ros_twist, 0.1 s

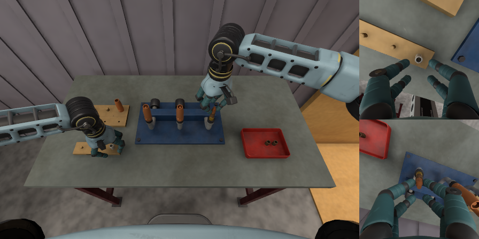R 474 -103 183, 0 0 -100, -34 94 0, 12, tips 18 -14 131, 19 14 131, -19 15 131, -19 -15 131. L 378 252 50, 0 0 -100, 39 -92 0, 35, tips 19 25 131, 19 -25 131, -19 -24 131, -19 25 131. Base. Head 0 57. Camera 124 1 632, 55 0 -84, 0 -100 0

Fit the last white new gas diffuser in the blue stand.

right_twist: {linear: {x: -0.011, y: 0.019, z: -0.002}, angular: {x: 0.00, y: 0.00, z: 1.10}}
right_gripper: {position: 0.000}
right_thumb: {thumb_x: 0.000, thumb_y: 0.010, thumb_z: 0.000}
right_index: {index_x: 0.000, index_y: -0.010, index_z: 0.000}
right_middle: {middle_x: 0.000, middle_y: -0.011, middle_z: 0.000}
right_ring: {ring_x: 0.000, ring_y: 0.010, ring_z: 0.000}
left_twist: {linear: {x: 0.000, y: 0.000, z: 0.000}, angular: {x: 0.00, y: 0.00, z: 0.00}}
left_gripper: {position: 0.035}
left_thumb: {thumb_x: 0.000, thumb_y: 0.000, thumb_z: 0.000}
left_index: {index_x: 0.000, index_y: 0.000, index_z: 0.000}
left_middle: {middle_x: 0.000, middle_y: 0.000, middle_z: 0.000}
left_ring: {ring_x: 0.000, ring_y: 0.000, ring_z: 0.000}
cmd_vel: {linear: {x: 0.000, y: 0.000}, angular: {z: 0.00}}
head: {pan: 0.00, tilt: 0.00}
